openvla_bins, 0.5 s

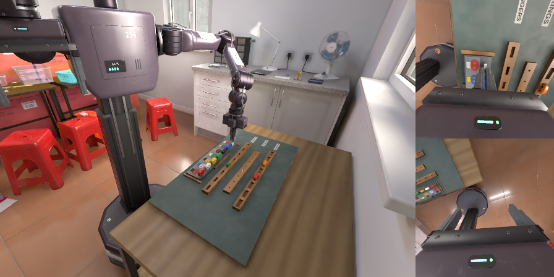R -309 -88 359, -3 86 51, -75 31 -58, 110. L 127 -2 941, -3 87 50, 83 30 -47, 3. Base. Camera 536, 3 -86 -50

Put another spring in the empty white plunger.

128 128 128 128 128 128 255 129 132 130 128 128 128 10 128 128 128
